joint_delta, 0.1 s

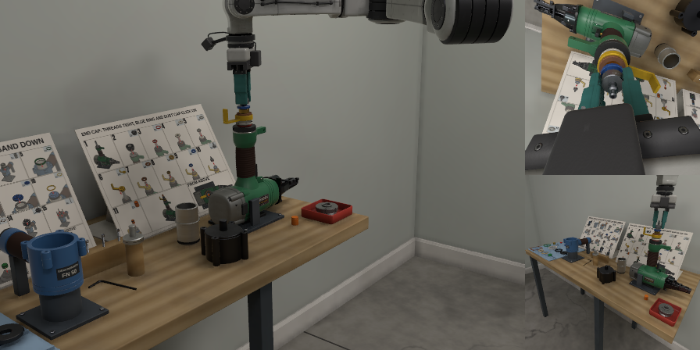R joints 31 92 -89 94 92 -91 -160, 906 91 318, 0 0 -100, -68 73 0, 26. Torso joints 485. Camera -342 912 555, 79 -55 -28, -58 -81 -3

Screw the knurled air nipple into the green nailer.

R500496503499497497649474
